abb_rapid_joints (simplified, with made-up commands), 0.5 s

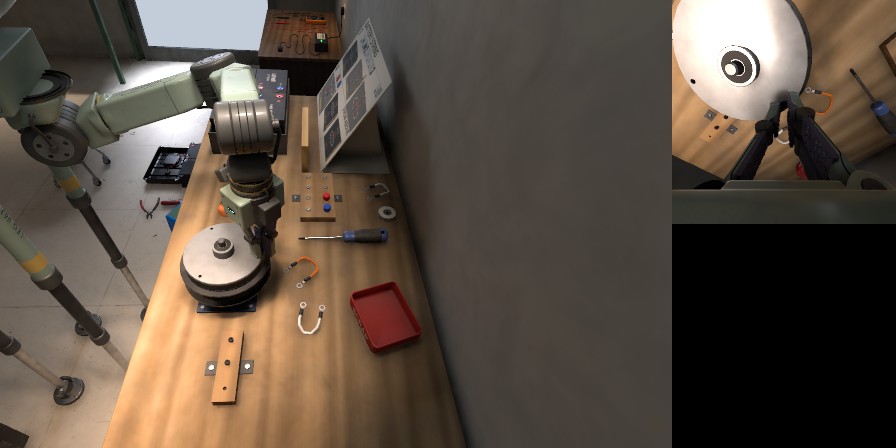R joints -7 105 75 90 75 105 147, 628 -335 120, 0 0 -100, 80 60 0, 8. Torso joints 594. Camera 649 -766 636, 18 66 -73, 98 -19 7
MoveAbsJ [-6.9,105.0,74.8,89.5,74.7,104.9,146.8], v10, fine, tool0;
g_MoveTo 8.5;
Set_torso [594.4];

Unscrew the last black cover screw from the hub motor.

MoveAbsJ [-9.3,110.6,80.0,90.0,69.0,99.3,80.5], v50, fine, tool0;
g_MoveTo 5.3;
